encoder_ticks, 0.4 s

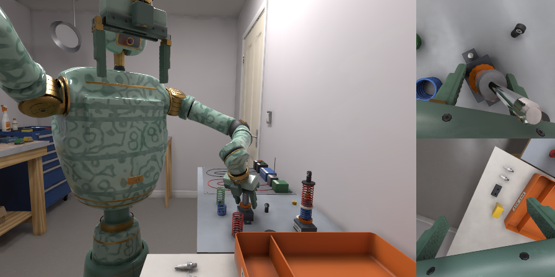R joints 134 32 -102 87 -102 127 -164, 451 -169 1304, 0 0 -100, 11 99 0, 110. L joints 69 37 -86 99 110 -138 31, 434 263 916, -5 47 -88, 99 11 0, 54. Torso joints 387. Base. Camera 856 -404 1242, -67 73 -13, 73 68 3
3577,2414,888,3041,886,3490,188,110,2831,2470,1071,3178,3300,474,2402,54,387,0,0,2048

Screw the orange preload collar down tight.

3577,2414,889,3041,886,3490,188,110,2917,2451,1004,2974,3526,589,2761,54,387,0,0,2048
